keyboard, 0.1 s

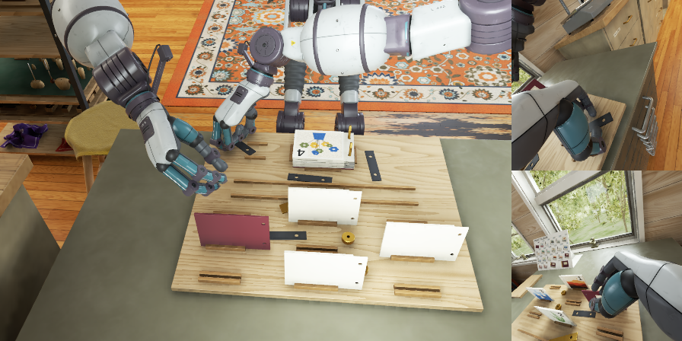R -105 596 611, 76 65 -8, -11 1 -99, 16, tips 21 40 153, 30 76 154, 6 76 154. L -89 759 874, 0 100 0, 70 0 71, 13, tips 24 -35 133, 26 -81 135, 9 -54 93. Base. Camera 772, -4 70 71, 100 5 0

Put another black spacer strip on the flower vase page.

R> x1
